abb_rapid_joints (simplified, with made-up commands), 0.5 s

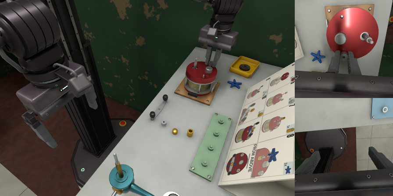R joints -49 -8 9 133 -14 -83 2, 209 -242 177, 0 0 -100, 0 -100 0, 110. L joints -5 5 9 92 -69 -84 -36, 383 234 109, 0 0 -100, -99 13 0, 16. Torso joints 916. Base. Camera 485 -369 489, -39 60 -70, 86 51 -3
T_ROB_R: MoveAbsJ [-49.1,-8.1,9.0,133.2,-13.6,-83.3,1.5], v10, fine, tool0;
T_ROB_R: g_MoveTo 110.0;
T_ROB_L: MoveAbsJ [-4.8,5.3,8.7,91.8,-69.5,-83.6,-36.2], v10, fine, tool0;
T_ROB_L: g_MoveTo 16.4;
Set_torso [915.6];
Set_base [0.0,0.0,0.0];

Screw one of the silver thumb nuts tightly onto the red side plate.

T_ROB_R: MoveAbsJ [-48.9,-8.0,8.9,133.0,-13.6,-83.4,1.6], v10, fine, tool0;
T_ROB_L: MoveAbsJ [-4.1,5.9,8.1,90.8,-70.4,-83.2,-81.2], v10, fine, tool0;
T_ROB_L: g_MoveTo 0.4;
Set_base [0.0,0.1,0.0];
